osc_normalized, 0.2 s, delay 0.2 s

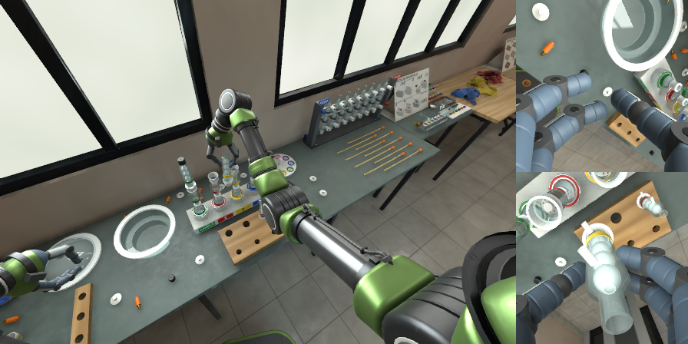R 679 4 1134, -11 -5 -99, -12 -99 7, 21, tips 0 -19 144, 12 20 146, -12 20 146. L 389 429 1111, 37 -16 -91, 83 -38 41, 9, tips 0 16 145, 12 -17 147, -12 -2 144. Base. Camera 112 -13 1691, 66 -12 -74, -18 -98 0

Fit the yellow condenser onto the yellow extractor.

[0.121, -0.051, -0.026, -0.044, -0.075, -0.007, 0.90, 0.000, 0.000, 0.000, 0.000, 0.000, 0.000, 0.000, 0.000, 0.000, 0.000, 0.000, 0.000, 0.000, 0.000, 0.000, 0.86, 0.000, 0.000, 0.000, 0.000, 0.000, 0.000, 0.000, 0.000, 0.000, 0.000, 0.000, 0.000]
